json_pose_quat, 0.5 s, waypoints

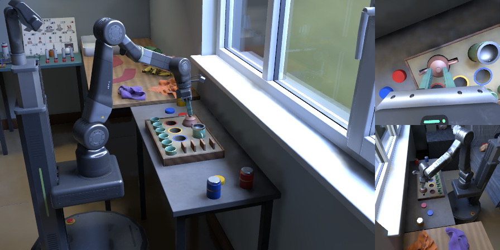R 532 95 840, 19 -6 -98, -27 -96 1, 26. Base. Camera 4 -1598 1584, 26 87 -42, 96 -29 0
{"arm": {"position": [0.532, 0.095, 0.840], "rotation": [0.017, 0.986, -0.136, 0.097], "gripper": 0.026}, "base": [0.000, 0.000, 0.000]}

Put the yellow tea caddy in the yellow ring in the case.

{"arm": {"position": [0.548, 0.200, 0.880], "rotation": [0.014, 0.993, -0.096, 0.066], "gripper": 0.066}}
